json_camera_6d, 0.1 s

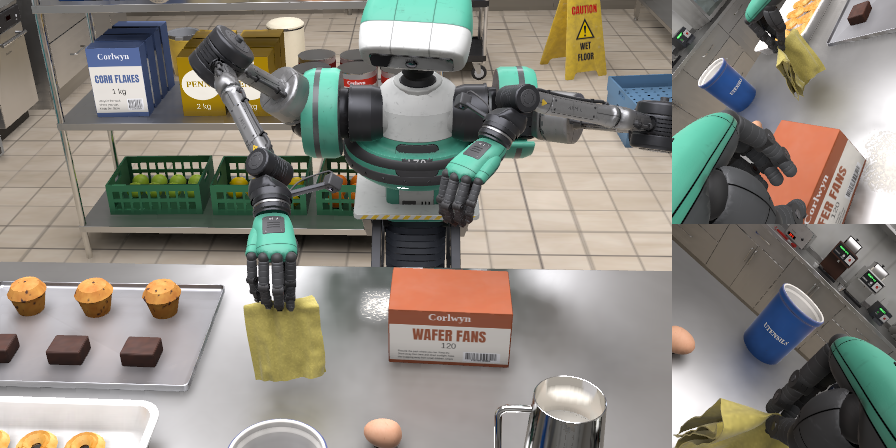R -76 120 1254, 5 98 19, 7 19 -98, 0, tips 14 37 125, 21 50 125, 4 49 125, -13 47 121, -28 49 109. L 209 -17 1409, -7 91 40, 73 -22 64, 20, tips 15 -29 124, 21 -64 125, 4 -65 126, -13 -64 122, -27 -67 109. Camera 872, -4 -88 -48
{"right": {"position": [-0.076, 0.120, 1.254], "rotation": [0.996, -0.058, 0.060, 0.070, 0.187, -0.980], "gripper": 0.000, "thumb": [0.014, 0.037, 0.125], "index": [0.021, 0.050, 0.125], "middle": [0.004, 0.049, 0.125], "ring": [-0.013, 0.047, 0.121], "little": [-0.028, 0.049, 0.109]}, "left": {"position": [0.209, -0.017, 1.409], "rotation": [-0.676, -0.337, 0.655, 0.734, -0.222, 0.642], "gripper": 0.020, "thumb": [0.015, -0.029, 0.124], "index": [0.021, -0.064, 0.125], "middle": [0.004, -0.065, 0.126], "ring": [-0.013, -0.064, 0.122], "little": [-0.027, -0.067, 0.109]}}

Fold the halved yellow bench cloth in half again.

{"right": {"position": [-0.075, 0.123, 1.254], "rotation": [0.999, -0.010, 0.053, 0.054, 0.116, -0.992], "gripper": 0.000, "thumb": [0.016, 0.052, 0.120], "index": [0.020, 0.044, 0.123], "middle": [0.005, 0.047, 0.124], "ring": [-0.013, 0.047, 0.121], "little": [-0.028, 0.049, 0.109]}, "left": {"position": [0.209, -0.017, 1.409], "rotation": [-0.676, -0.337, 0.656, 0.734, -0.222, 0.642], "gripper": 0.020, "thumb": [0.015, -0.029, 0.124], "index": [0.021, -0.064, 0.125], "middle": [0.004, -0.065, 0.126], "ring": [-0.013, -0.064, 0.122], "little": [-0.028, -0.067, 0.109]}}
